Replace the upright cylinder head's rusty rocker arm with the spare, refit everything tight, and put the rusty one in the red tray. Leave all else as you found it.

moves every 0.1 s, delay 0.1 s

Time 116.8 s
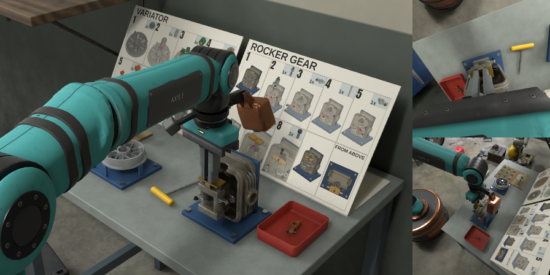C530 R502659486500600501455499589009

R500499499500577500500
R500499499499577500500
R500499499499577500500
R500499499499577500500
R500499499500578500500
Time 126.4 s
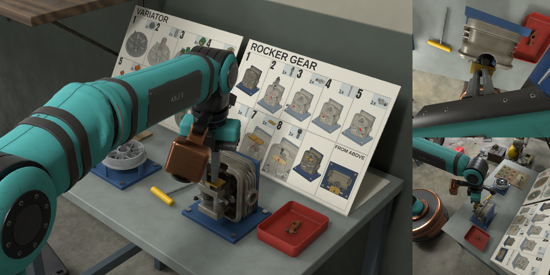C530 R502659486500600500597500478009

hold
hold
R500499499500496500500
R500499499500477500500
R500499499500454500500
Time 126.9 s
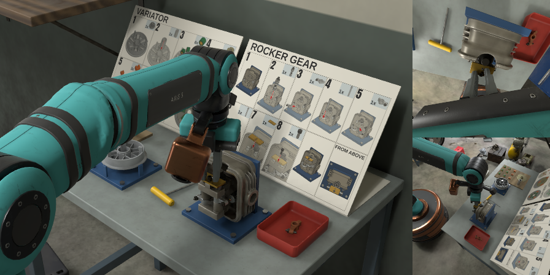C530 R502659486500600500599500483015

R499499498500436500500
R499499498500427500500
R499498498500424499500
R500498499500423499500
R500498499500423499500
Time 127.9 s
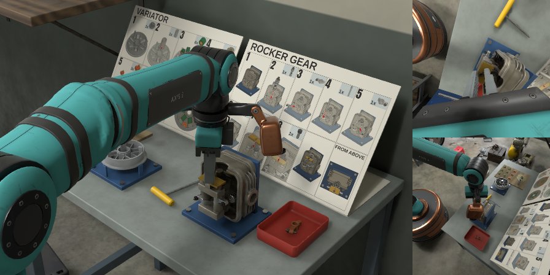C530 R502659486500600500486500599015

R500499499501423500500
R500498499501423500500
R500498498500423500500
R500498498500422499500
R500499499500422500500
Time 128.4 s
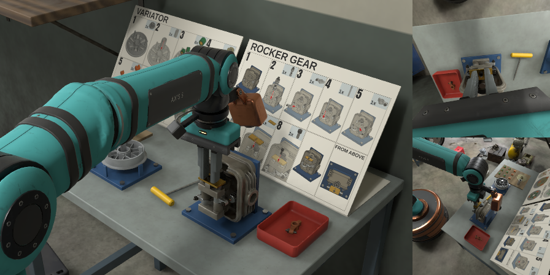C530 R502659486500600500408500538015

R500499499501422500500
R500499499500423500500
R500499499500423500500
R500498499500423500500
R500498499500422501500
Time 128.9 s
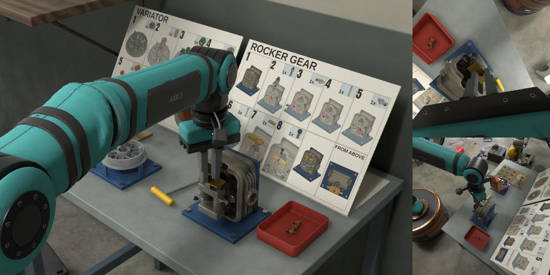C530 R502659486501600500421501439015

R500498499500422501500
R500499499500423500500
R500499499500423500500
R500499499500423500500
R500498499500422500500
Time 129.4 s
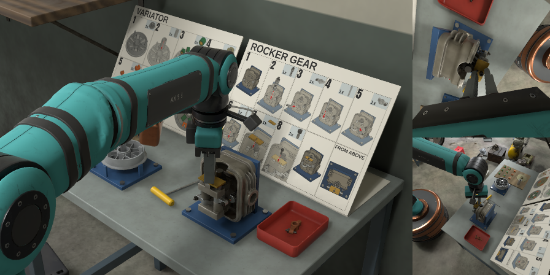C530 R502659486500600501513501401015

R500499499500426500500
R500499499500446500500
R500499498500469500500
hold
hold
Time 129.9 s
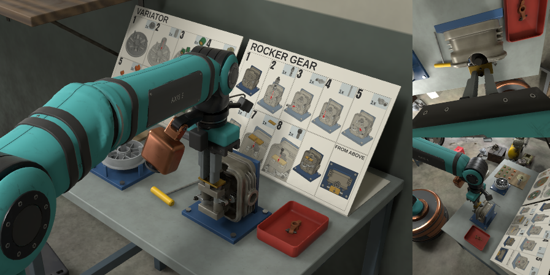C530 R502659486499600501579501438015

hold
hold
R500498499500500499485
hold
hold
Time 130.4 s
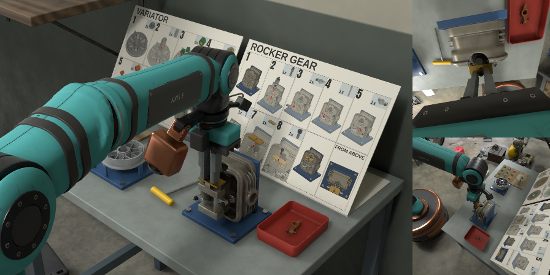C530 R502659486500600500580500440009

R500498499500500500500
R500498499500504500500
R500498499500523500500
R500498499500546500500
R500498499500564500500
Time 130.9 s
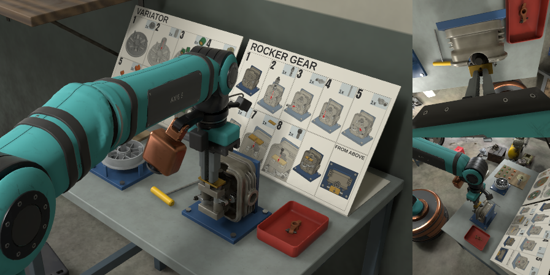C530 R502659486500600500572500431008

R500498499500572500500
R500498499500575500500
R500498499501577500500
R500498499501577500500
R500498499501577500500
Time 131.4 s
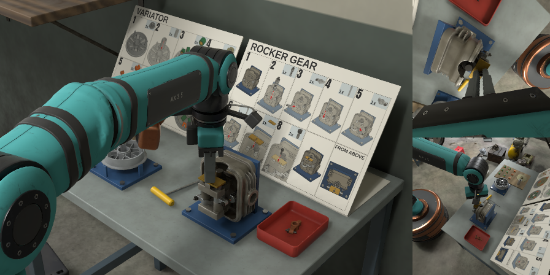C530 R502659486500600500484500401008

R500498499501577500500
R500498499501578500500
R500498499501578500500
R500498499501578500500
R500498499500577500500
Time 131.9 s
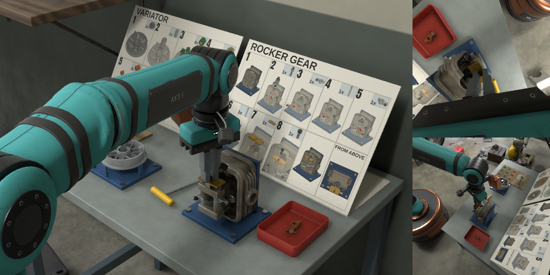C530 R502659486500600500406500465008

R500498499500577500500
R500498499500577500500
R500498499500577500500
R500498499500577500500
R500498499500578500500
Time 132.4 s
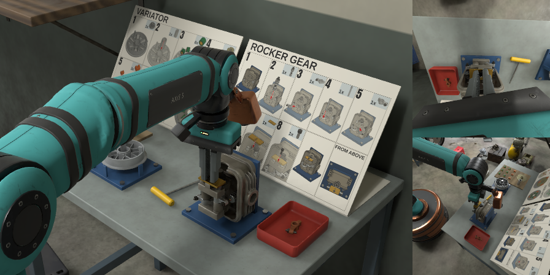C530 R502659486499600500423499563008

R500498499500578500500
R500498499499578500500
R499498499499577500500
R499498499499577500500
R499498499500577500500
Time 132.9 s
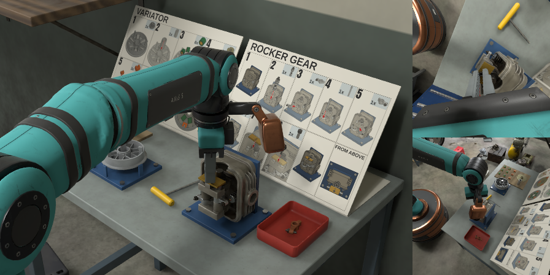C530 R502659486500600501526499596008

R500498499500578501500
R500498499500578501500
R500498499500578501500
R500498499500577501500
R500498499500573501500
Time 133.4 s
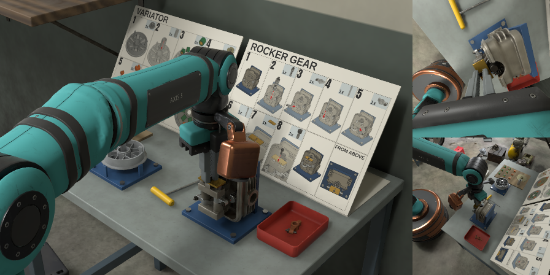C530 R502659486501600501594499535008

R500498499500554501500
R500498499500532501500
hold
hold
hold
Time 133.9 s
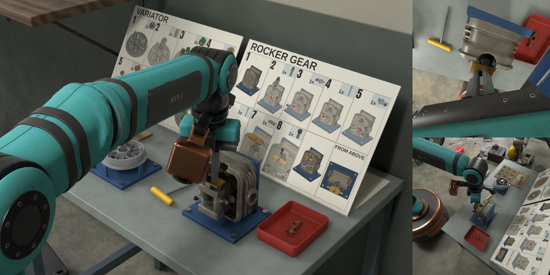C530 R502659486500600500598500478008

hold
R500498499500500500510
R500498499500500500506
hold
hold
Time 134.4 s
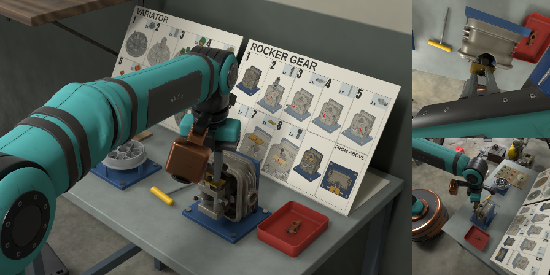C530 R502659486500600500597500478014

R499499499500496500500
R499499499500477500500
R500499499500454500500
R500498499500436500500
R500498499500427500500
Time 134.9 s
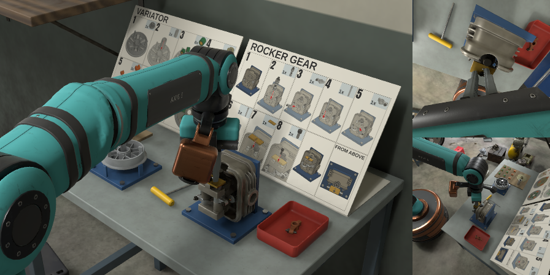C530 R502659486500600500599500515014

R500498499500424500500
R500499499500423499500
R500499499501423499500
R500499499501423499500
R500498498501423500500
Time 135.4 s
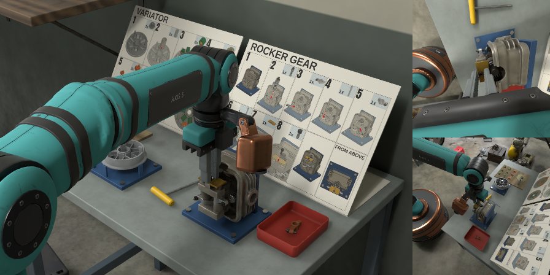C530 R502659486500600500548500588014

R500499498500422500500
R500499498500422500500
R500499499500422500500
R500498499501423500500
R500498499501423500500
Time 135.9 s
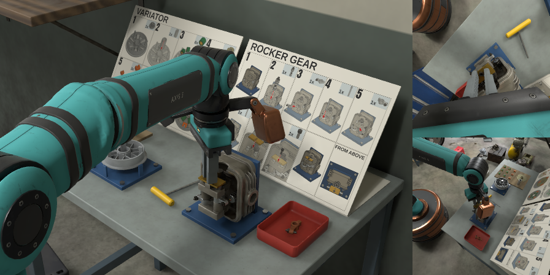C530 R502659486500600500447500585014

R500498499501423500500
R500499499501423500500
R500499499500422500500
R500499499500422500500
R500499499500422500500
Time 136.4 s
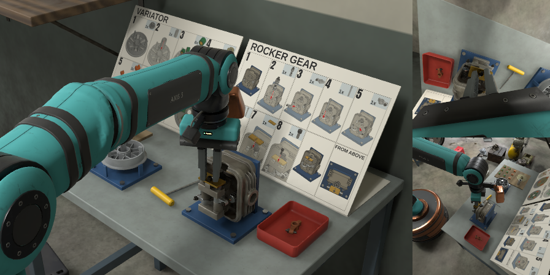C530 R502659486500600500400500497014

R500499499500423500500
R500498498500423500500
R500498498500423500500
R500498499500423500500
R500499499500423500500
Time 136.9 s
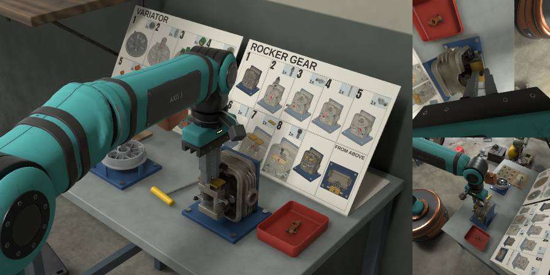C530 R502659486501600500452501412014

R500499499500422500500
R500499499500422500500
R500498499499422500500
R500498499499427500500
R500499499499446500500
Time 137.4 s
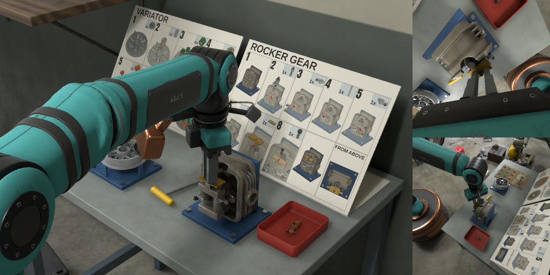C530 R502659486500600501553500415014

hold
R499499499500486500500
hold
hold
hold
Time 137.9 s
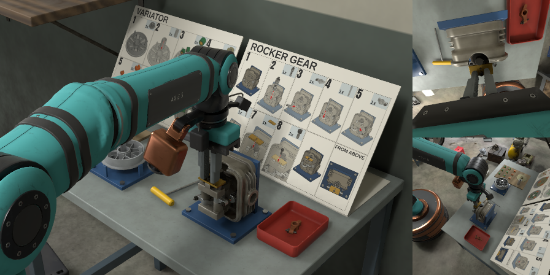C530 R502659486500600500580500440014

hold
R500499499500501500485
hold
R500499499
hold
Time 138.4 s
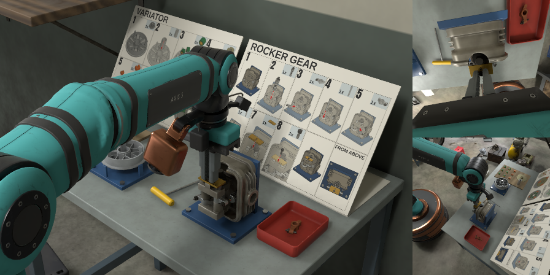C530 R502659486500600500580500440008

R500499499500504500500
R500499499500523500500
R500499499500545500500
R500499499500564500500
R500499499500572500500
R500498499501576500500
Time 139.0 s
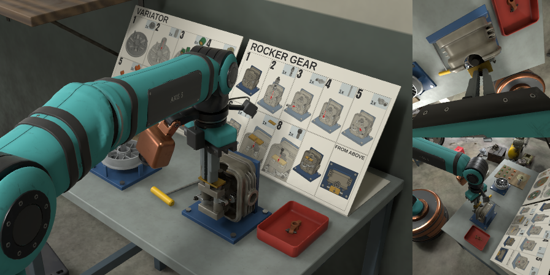C530 R502659486500600500544500410008

R500498499501577500500
R500498499501577500500
R500498499501577500500
R500498499501577500500
R500498499501578500500
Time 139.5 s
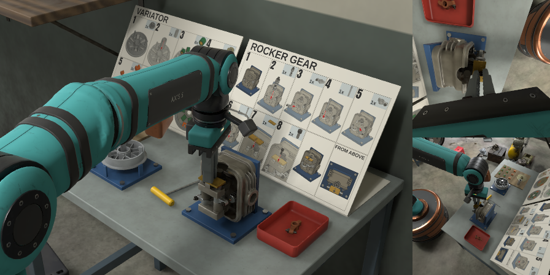C530 R502659486500600500445500416008

R500498499500578500500
R500498499500578500500
R500498499500577500500
R500498499500577499500
R500498499500577499500
